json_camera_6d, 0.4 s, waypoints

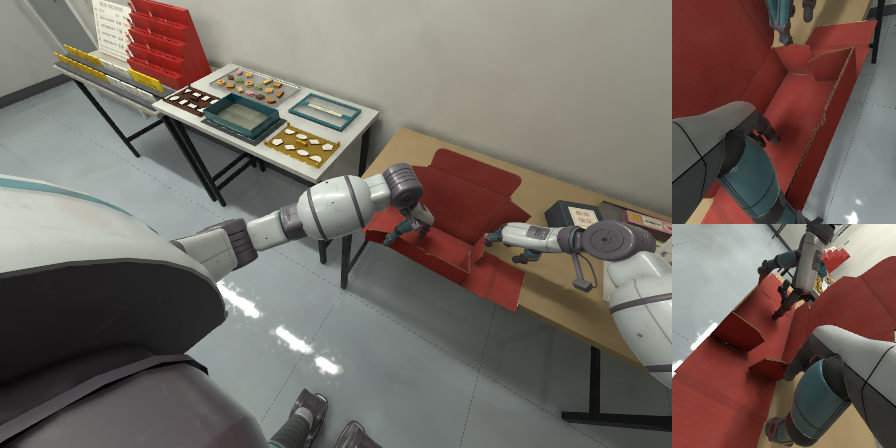R 490 78 737, 15 38 91, -78 -52 35, 39, tips 21 17 153, 21 97 155, 8 54 93. L 222 44 806, -22 62 75, -91 15 -39, 79, tips 23 9 151, 21 -127 153, 8 -54 93. Base. Camera 720, 0 -58 -82
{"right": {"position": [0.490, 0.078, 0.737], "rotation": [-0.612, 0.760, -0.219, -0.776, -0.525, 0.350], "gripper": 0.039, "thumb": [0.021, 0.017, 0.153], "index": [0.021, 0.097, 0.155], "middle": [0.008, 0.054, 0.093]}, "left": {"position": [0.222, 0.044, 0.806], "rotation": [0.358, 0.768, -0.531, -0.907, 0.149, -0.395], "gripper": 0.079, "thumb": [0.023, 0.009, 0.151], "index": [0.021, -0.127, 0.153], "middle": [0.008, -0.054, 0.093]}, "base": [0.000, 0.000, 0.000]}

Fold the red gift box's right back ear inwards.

{"right": {"position": [0.442, 0.054, 0.773], "rotation": [-0.524, 0.832, -0.182, -0.810, -0.420, 0.410], "gripper": 0.040, "thumb": [0.021, 0.017, 0.153], "index": [0.022, 0.101, 0.155], "middle": [0.008, 0.054, 0.093]}, "left": {"position": [0.216, 0.053, 0.815], "rotation": [0.356, 0.767, -0.534, -0.892, 0.108, -0.439], "gripper": 0.064, "thumb": [0.022, 0.009, 0.151], "index": [0.024, -0.112, 0.156], "middle": [0.009, -0.054, 0.093]}, "base": [0.000, 0.000, 0.000]}
